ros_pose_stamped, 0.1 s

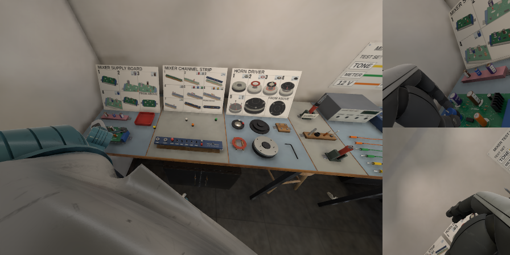R 438 -300 449, 0 100 10, 100 0 2, 96, tips 15 -12 123, 21 106 124, 4 106 125. L 177 631 121, 12 35 -93, -15 -92 -36, 2, tips 15 -35 124, 16 -60 125, 7 -44 65. Base. Head 35 50. Camera 96 44 641, 53 37 -77, 57 -82 0
right_pose: {position: {x: 0.4383, y: -0.3001, z: 0.4486}, orientation: {x: -0.468, y: -0.480, z: -0.530, w: 0.518}}
right_gripper: {position: 0.0960}
right_thumb: {thumb_x: 0.0150, thumb_y: -0.0120, thumb_z: 0.1231}
right_index: {index_x: 0.0212, index_y: 0.1056, index_z: 0.1242}
right_middle: {middle_x: 0.0040, middle_y: 0.1063, middle_z: 0.1253}
left_pose: {position: {x: 0.1772, y: 0.6313, z: 0.1205}, orientation: {x: -0.978, y: 0.085, z: -0.046, w: 0.182}}
left_gripper: {position: 0.0017}
left_thumb: {thumb_x: 0.0154, thumb_y: -0.0353, thumb_z: 0.1238}
left_index: {index_x: 0.0156, index_y: -0.0599, index_z: 0.1249}
left_middle: {middle_x: 0.0068, middle_y: -0.0440, middle_z: 0.0653}
base: {forward: 0.0000, left: 0.0000, turn_left: 0.000}
head: {pan: 0.611, tilt: 0.872}

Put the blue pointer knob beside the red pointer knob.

right_pose: {position: {x: 0.4383, y: -0.2999, z: 0.4485}, orientation: {x: -0.469, y: -0.481, z: -0.530, w: 0.518}}
left_pose: {position: {x: 0.2154, y: 0.5768, z: 0.1268}, orientation: {x: -0.954, y: 0.216, z: -0.053, w: 0.200}}
left_gripper: {position: 0.0000}
left_thumb: {thumb_x: 0.0162, thumb_y: -0.0438, thumb_z: 0.1213}
left_index: {index_x: 0.0167, index_y: -0.0515, index_z: 0.1223}
left_middle: {middle_x: 0.0068, middle_y: -0.0450, middle_z: 0.0633}
head: {pan: 0.612, tilt: 0.872}
